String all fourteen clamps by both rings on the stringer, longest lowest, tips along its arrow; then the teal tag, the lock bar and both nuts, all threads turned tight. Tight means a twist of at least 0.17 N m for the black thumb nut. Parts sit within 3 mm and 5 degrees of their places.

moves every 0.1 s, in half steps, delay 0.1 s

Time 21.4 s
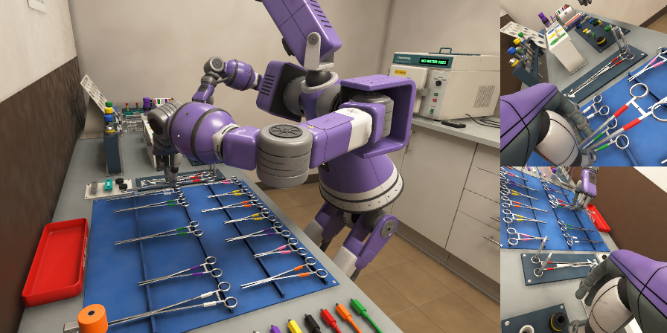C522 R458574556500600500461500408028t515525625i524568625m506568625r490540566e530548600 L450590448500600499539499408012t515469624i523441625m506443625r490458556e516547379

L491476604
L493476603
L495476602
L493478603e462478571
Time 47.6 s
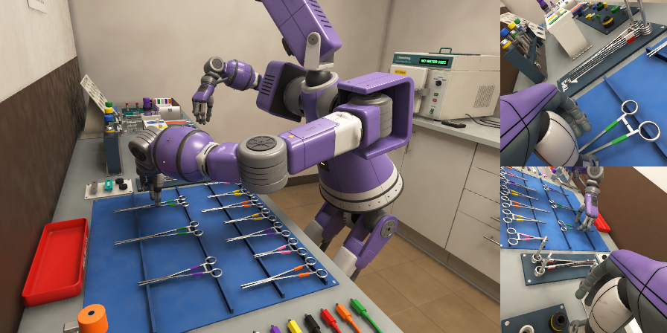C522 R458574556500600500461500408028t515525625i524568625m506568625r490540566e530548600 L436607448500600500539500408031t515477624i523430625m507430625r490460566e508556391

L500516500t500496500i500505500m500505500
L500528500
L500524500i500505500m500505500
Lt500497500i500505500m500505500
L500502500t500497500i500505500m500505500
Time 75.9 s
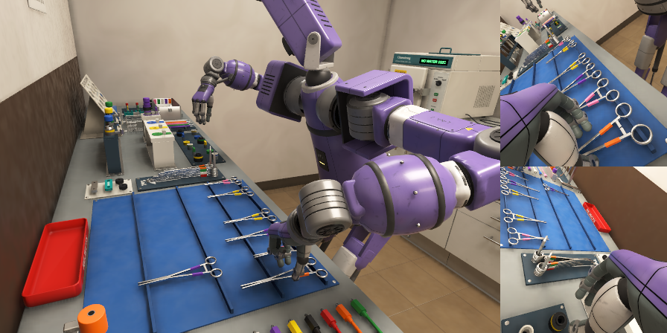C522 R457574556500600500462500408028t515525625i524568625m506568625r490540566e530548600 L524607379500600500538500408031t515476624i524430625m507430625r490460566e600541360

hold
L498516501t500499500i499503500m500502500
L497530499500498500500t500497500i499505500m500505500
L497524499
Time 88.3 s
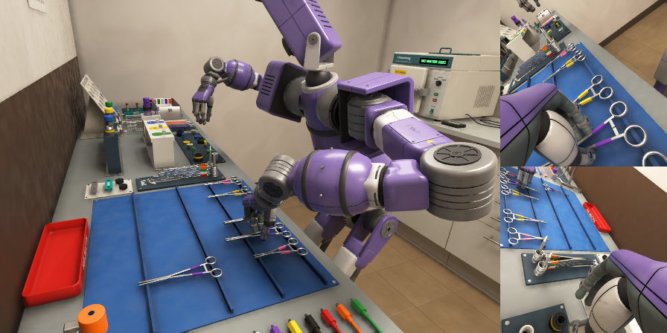C522 R458574556500600500462500408028t515525625i524568625m506568625r490540566e530548600 L510611416500600500539500408013t514467624i524438625m506440625r490460560e578547356

L490446516
L474444544
L458454572r500499499
L444466589500498500500
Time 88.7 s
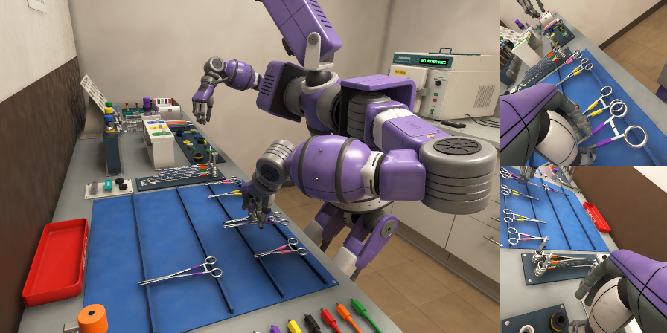C522 R458574556500600500462500408028t515525625i524568625m506568625r490540566e530548600 L508603420500600500539500408013t514467624i524438625m506440625r490459557e575544355

L444472593
L442474596500498500500r499499499e374486527
L445474593
L444474595
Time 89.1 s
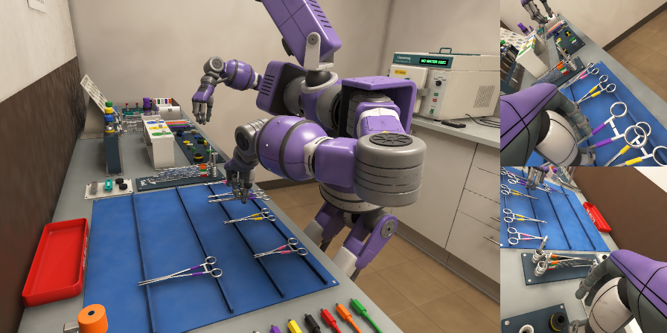C522 R457574556500600500462500408028t515525625i524568625m506568625r490540566e530548600 L496596439500600499540499408013t514467624i524438625m506440625r490458556e550542358

L442474596503498501500
L444474595e400482563
L444474593
L444474593501498502500
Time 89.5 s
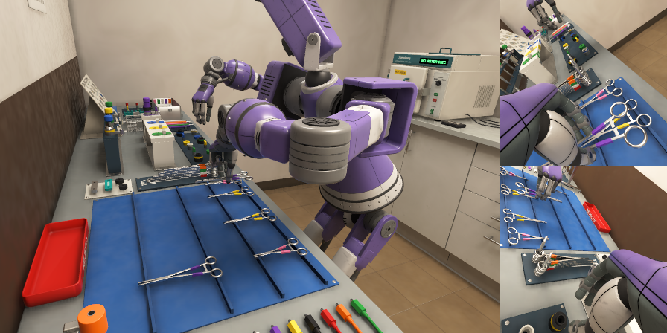C522 R457574556500600500462500408028t515525625i524568625m506568625r490540566e530548600 L484591459501600500541500409013t514467624i524438625m506440625r489457556e526539370

L445476593
L444474595501498502500e429482586
L444476593e439480586
L444478593502498499500e445484593
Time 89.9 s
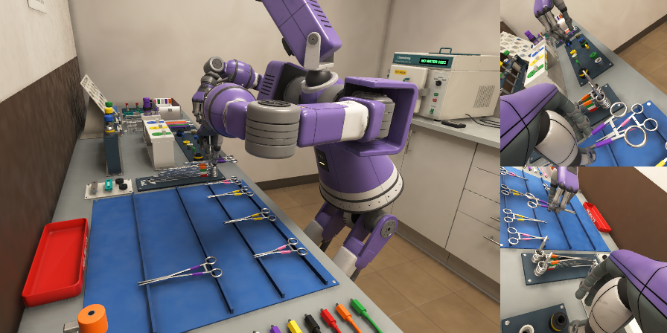C522 R458574556500600500462500408028t515525625i524568625m506568625r490540566e530548600 L473585479501600500542500409013t514467624i524438625m506440625r489457556e509536387

L442482596
L444494593501498502500
L446504588
L460516565
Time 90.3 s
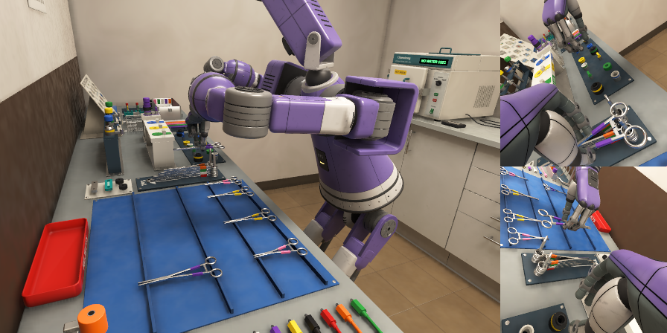C522 R458574556500600500462500408028t515525625i524568625m506568625r490540566e530548600 L461582499501600500543499410013t514467624i524438625m506440625r489457556e499534408

L475526541
L488522514
L494510502
hold
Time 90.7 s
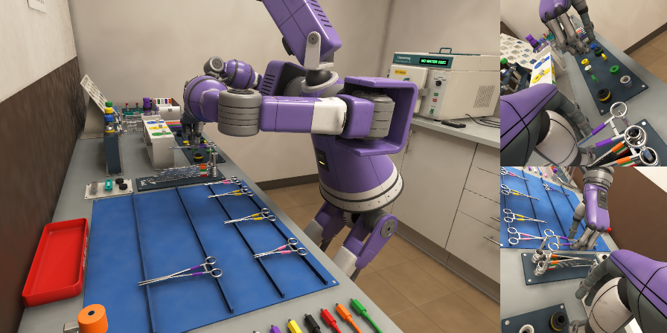C522 R458574556500600500462500408028t515525625i524568625m506568625r490540566e530548600 L455586509501600500543500410013t514467624i524438625m506440625r489457556e495537419

hold
L500514500
L501528502e499508503
L501538502
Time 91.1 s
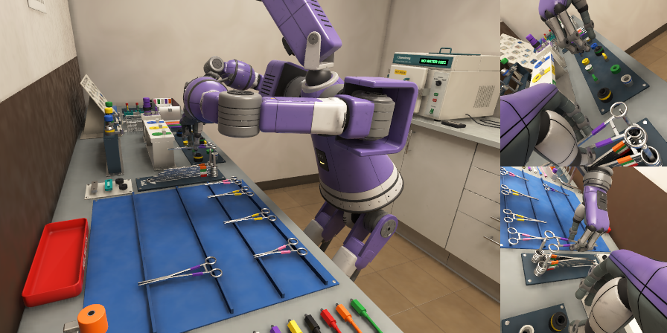C522 R458574556500600500462500408028t515525625i524568625m506568625r490540566e530548600 L455587509500600500543500410013t514467624i524438625m506440625r489457556e495538419

L500536500
L502522499
L500506500
hold
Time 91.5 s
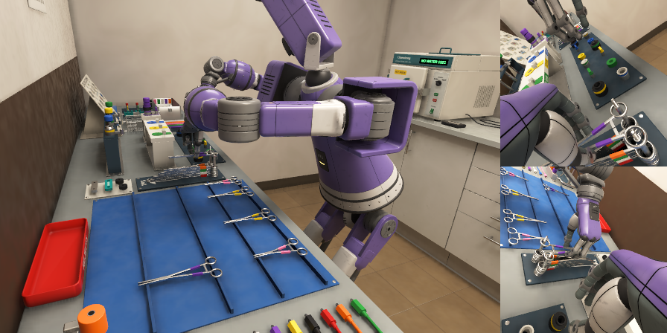C522 R458574556500600500462500408028t515525625i524568625m506568625r490540566e530548600 L455594509500600500543500410013t514467624i524438625m506440625r489457556e495541419

L500500500
L500504500
L500520500e500524500
L500538500501500497500e503544497
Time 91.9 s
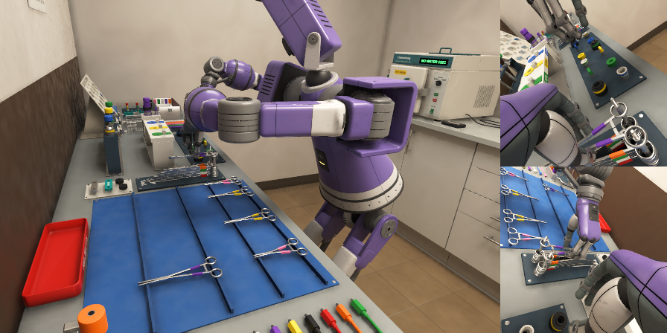C522 R458574556500600500462500408028t515525625i524568625m506568625r490540566e530548600 L455594509500600500543500410013t514467624i524438625m506440625r489457556e495541419

L499542498503500497500e503544497
L499536498
L500522500
hold
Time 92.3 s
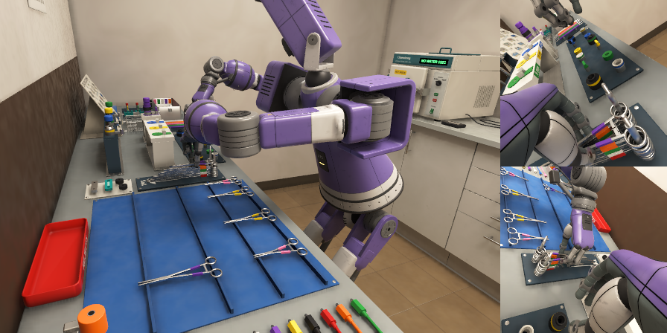C522 R458574556500600500462500408028t515525625i524568625m506568625r490540566e530549600 L455602509502600502543501410013t514467624i524438625m506440625r489457556e496549419

hold
Lt500492498i500504499m500504499
Lt500497500i500501500m500501500
Lt500501500i500499500m500499500
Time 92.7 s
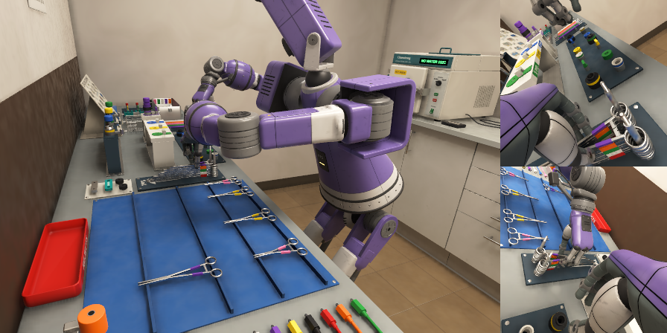C522 R458574556500600500462500408028t515525625i524568625m506568625r490540566e530549600 L455603509502600502543501410014t514468624i524438626m506439625r489457556e496549419

Lt500501500i500499500m500499500
Lt500502500i500498500m500498500
Lt501502500i500497500m500497500
Lt501506500i500494500m500494500r500501502
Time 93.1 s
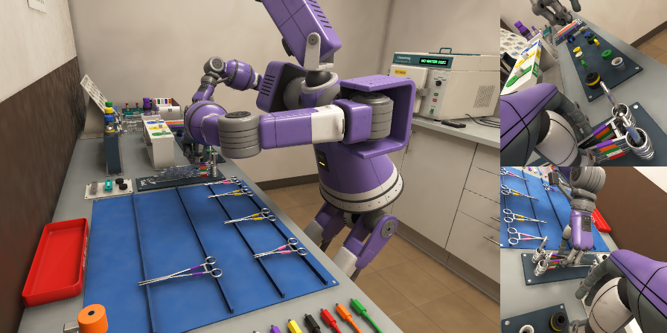C522 R458574556500600500462500408028t515525625i524568625m506568625r490540566e530549600 L455603509502600502543501410018t514470625i524436626m506438626r489457556e496549419

Lt501506500i500494500m500493500r500501505
Lr501501505
Lr501501506
Lr500501505
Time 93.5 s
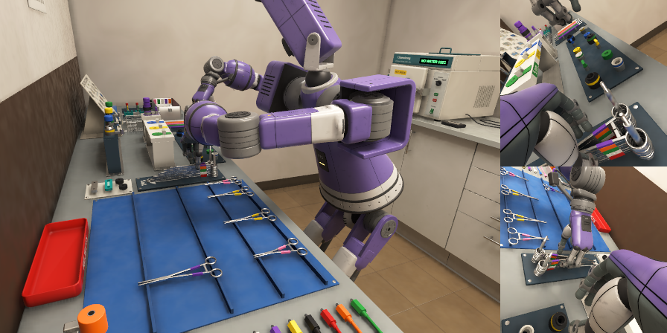C522 R458574556500600500462500408028t515525625i524568625m506568625r490540566e530549600 L455603509502600502543501410030t515476625i524430626m506430626r490459561e496549419

Lr500501504
hold
Lr500500501
L501496497r500500501
L501478485
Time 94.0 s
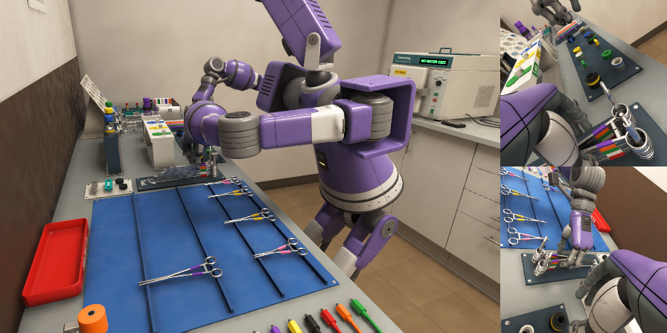C522 R458574556500600500462500408028t515525625i524568625m506568625r490540566e530549600 L455603509502600502543501410031t515476625i524430626m506430626r490460565e496549419

L502462468
L507472437
L511490408
L512502393500502500500e536502407
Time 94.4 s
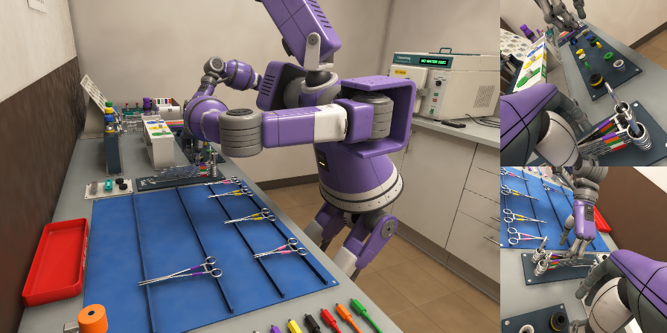C522 R458574556500600500462500408028t515525625i524568625m506568625r490540566e530549600 L456597502501600502543501410031t515476625i524430626m506430626r490460566e497547412

L514504391e541498410
L514504393
L514504393
L512504391500502500500
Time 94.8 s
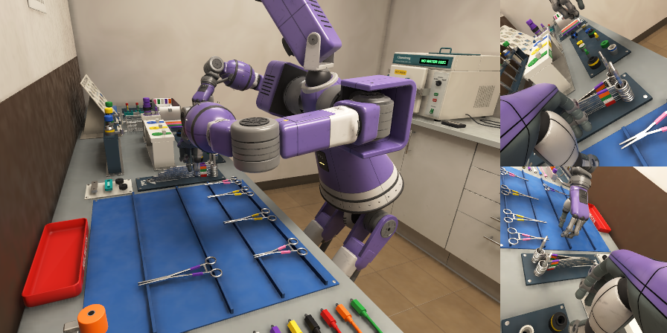C522 R458574556500600500462500408028t515525625i524568625m506568625r490540566e530548600 L458598480501600502542501409031t515476625i524430626m506430626r490460566e506547393

L512506393
L514504391497502499500e559500435
L512502393e558496444
L512504393e561500447
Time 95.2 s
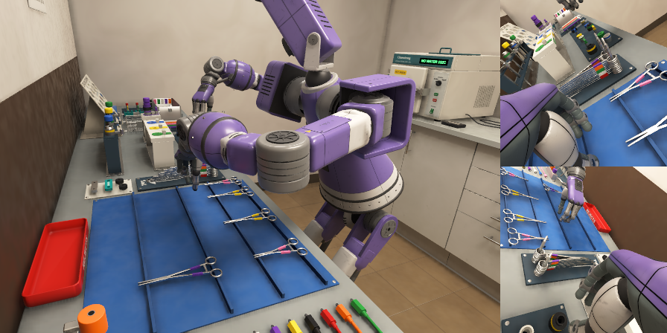C522 R458574556500600500462500408028t515525625i524568625m506568625r490540566e530549600 L461599457501600502542501409031t515476625i524430626m506430626r490460566e518549378

L513506395500502500500e561504453
L514504391e562504457
L512502391e558502465
L513504395e552502471
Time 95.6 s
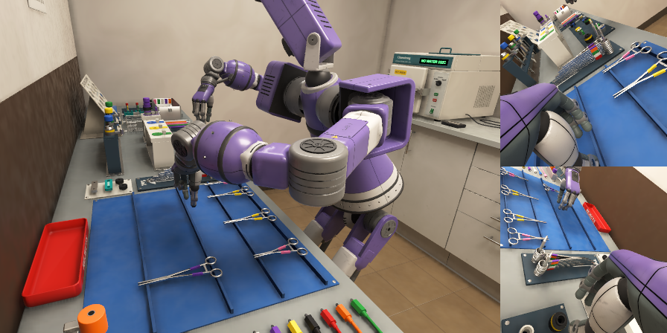C522 R458574556500600500462500408028t515525625i524568625m506568625r490540566e530549600 L464599434500600501541501409031t515476625i524430626m506430626r490460566e531550367

L510504394498502501500e549502476
L512506393e544500480
L514504391
L514504393
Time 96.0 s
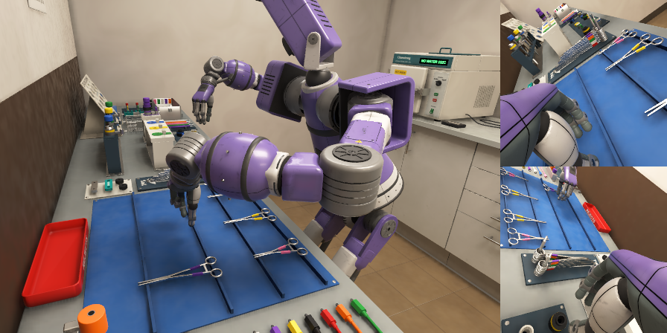C522 R458574556500600500462500408028t515525625i524568625m506568625r490540566e530548600 L466600412500600501540501408031t515476625i524430626m506430626r490460566e542550362

L512504393
L511512396497502499500
L510520400e511500496
L510528426
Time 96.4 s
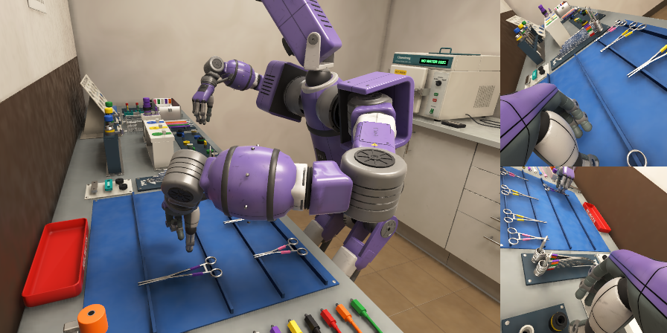C522 R458574556500600500462500408028t515525625i524568625m506568625r490540566e530548600 L469601389500600501539501408031t515476625i524430626m506430626r490460566e548551360

L506532452
L502524479
hold
hold
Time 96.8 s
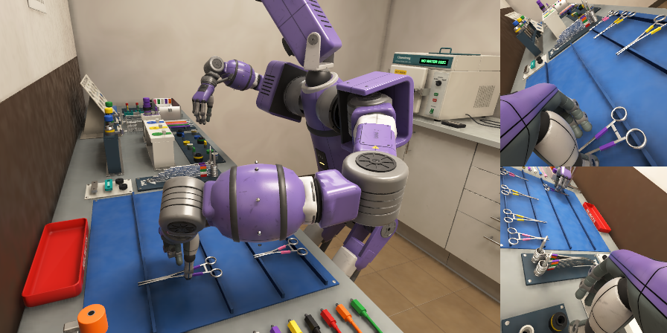C522 R458574556500600500462500408028t515525625i524568625m506568625r490540566e530548600 L471607378500600501539500408031t515476625i524430626m506430626r490460566e549552360

hold
L500516500t500493500i500506500m500506500
L498528501
L498524501t500493500i500506500m500506500
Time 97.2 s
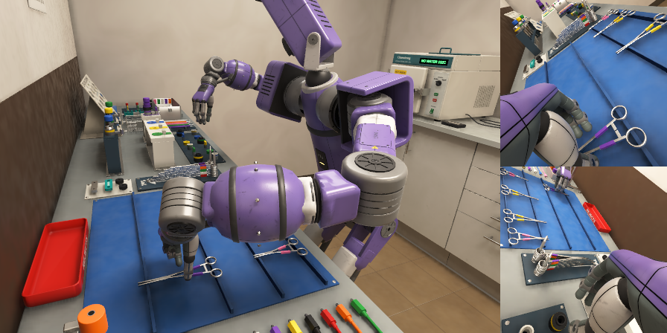C522 R458574556500600500462500408028t515525625i524568625m506568625r490540566e530548600 L470608378500600500539500408029t515475625i524431626m506431626r490460566e549553360

L498508501t500494500i499507500m500506500
Lt500494500i500507500m500506500
Lt500499499i500502499m500506499
Lt501496499i499504499m500502499
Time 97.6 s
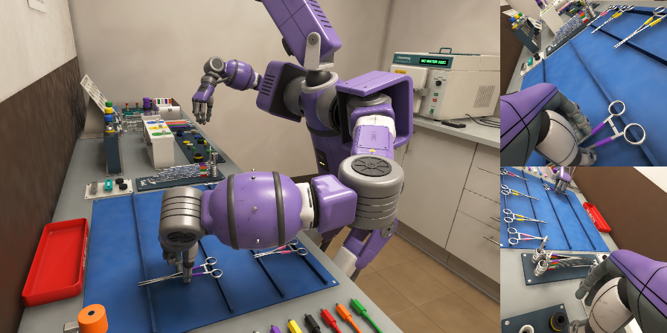C522 R458574556500600500462500408028t515525625i524568625m506568625r490540566e530548600 L470611378500600500539500408015t515469625i524438627m506439626r490460566e548554360

Lt501490497i499505498m500502498r500500499
Lt501485496i499507498m500504498r500500497
Li499507498
Lt502487496m499505498r500500497
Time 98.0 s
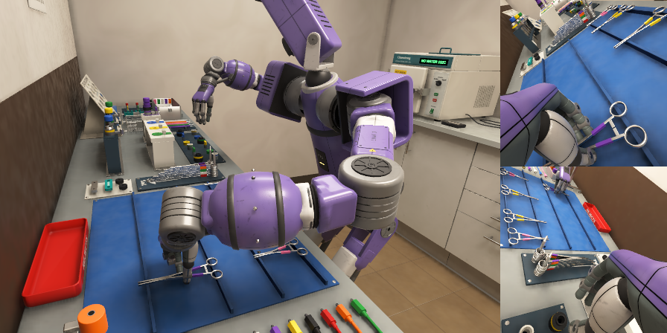C522 R458574556500600500462500408028t515525625i524568625m506568625r490540566e530548600 L470611378500600500539500408014t514468625i524439626m507440625r490460565e548554360

Lr500500497
Lm499506498
Li499508498r500500497
L501496502
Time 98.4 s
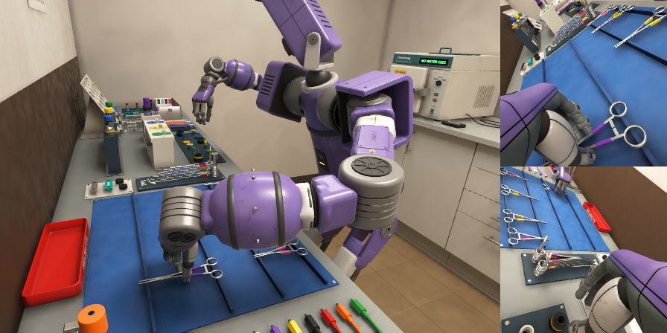C522 R458574556500600500462500408028t515525625i524568625m506568625r490540566e530548600 L470611378500600500539500408013t514467625i524438626m506440626r490460561e548554360

L500472506r500499497
L497446518
L493442550
L491458585500498500500r500499498e496482499
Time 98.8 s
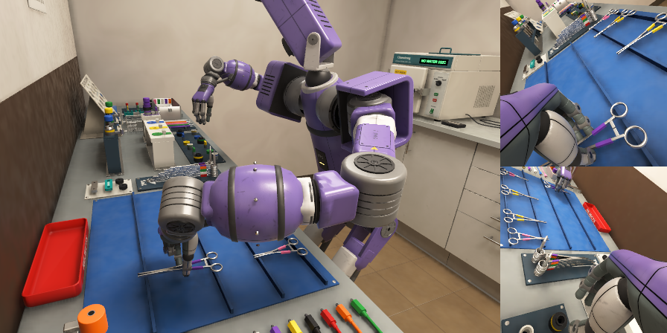C522 R458574556500600500462500408028t515525625i524568625m506568625r490540566e530548600 L470606379500600500539500408013t514468625i525439626m506440626r490459558e549552360

L489472604e486484502
L488478607e479490507
L487480611502498499500e468492510
L487478611
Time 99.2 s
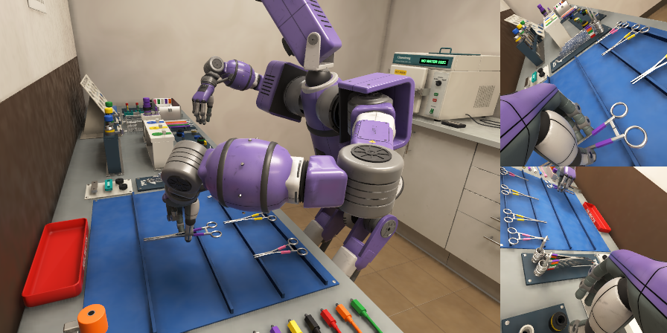C522 R458574556500600500462500408028t515525625i524568625m506568625r490540566e530548600 L468599399500600499540499408013t514468625i525439626m506440626r490458556e546549360

L487480611
L486478609
L486480609500498500500e448488527
L487480611e443484533
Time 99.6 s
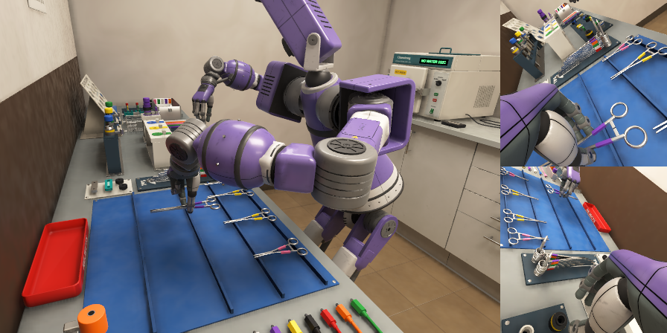C522 R458574556500600500462500408028t515525625i524568625m506568625r490540566e530549600 L465594422500600500541500409013t514468625i525439626m506440626r490458556e537548364

L486478609503498501500e441482538
L488482609
L486480609
L487478611500498500500
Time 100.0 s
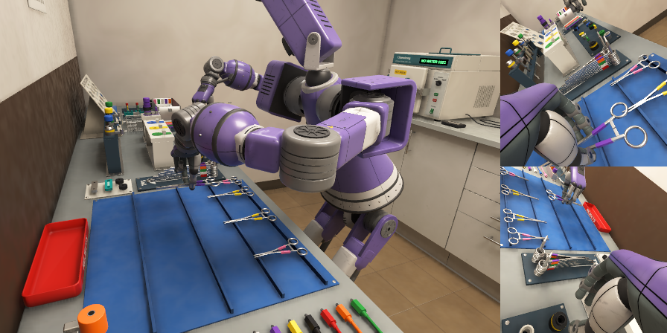C522 R458574556500600500462500408028t515525625i524568625m506568625r490540566e530548600 L462590445500600500542500409013t514468625i525439626m506440626r490458556e524544372

L488478607t503488497r500499500e441478559
L488480609e441476567
L488480607501498502500e445478572
L486480609e449480577
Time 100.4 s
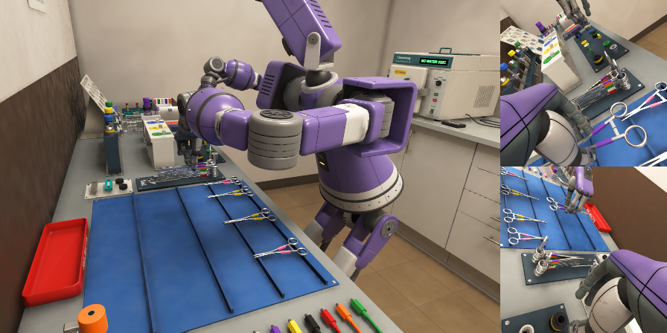C522 R458574556500600500462500408028t515525625i524568625m506568625r490540566e530548600 L460586468501600500543500410013t515468625i525439626m506440626r490457556e511540385

L487484611502498499500e451482585
L487488611
L487494611
L488502602
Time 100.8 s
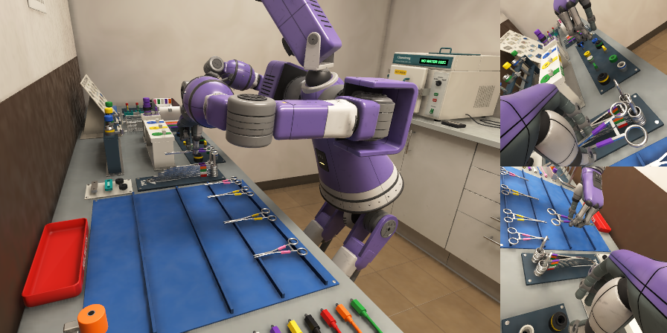C522 R458574556500600500462500408028t515525625i524568625m506568625r490540566e530548600 L457582491501600501544500410013t515468625i525439626m506441626r490457556e500536403

L491516576
L496528545
L498522520
hold
